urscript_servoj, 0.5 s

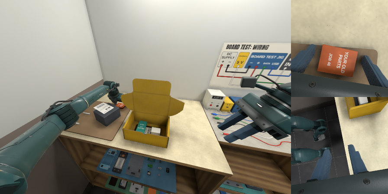R joints 62 54 -31 120 -71 102 -24, 366 -179 227, -1 50 -86, 100 0 -1, 35. L joints 74 32 -65 42 -110 67 -1, 696 346 27, 39 -6 -92, -14 -99 1, 93. Torso joints 338. Base. Camera 117 19 470, 84 18 -51, 21 -98 0
servoj([1.0844, 0.9368, -0.5456, 2.0887, -1.2444, 1.7807, -0.4227]) # right
rq_move(174) # right
servoj([1.2867, 0.5538, -1.1394, 0.7265, -1.9212, 1.1614, -0.0216]) # left
rq_move(39) # left
set_torso([0.338])
set_base([0.000, 0.000, 0.0000])

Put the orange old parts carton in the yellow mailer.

servoj([1.2854, 0.5556, -1.1396, 0.7287, -1.9216, 1.1606, -0.0216]) # left
rq_move(137) # left
